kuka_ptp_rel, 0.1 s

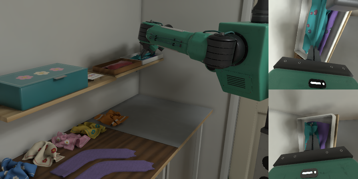R joints 63 7 -25 63 15 -82 -96, 885 -183 355, 64 -2 -77, -70 -43 -57, 3. L joints 95 1 -98 57 63 -71 -5, 828 -37 356, 60 8 -80, -73 -35 -59, 2. Torso joints 739. Base. Camera -526 1200 689, 72 -63 -30, -65 -76 3

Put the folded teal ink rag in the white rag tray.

R: PTP_REL {A1 0.23, A2 -0.09, A3 0.09, A4 -0.32, A5 0.21, A6 -0.18, A7 -0.10}
R: GRIP(1.1)
L: PTP_REL {A1 0.39, A2 -0.05, A3 -0.83, A4 -0.03, A5 0.37, A6 0.48, A7 0.24}
L: GRIP(0.0)
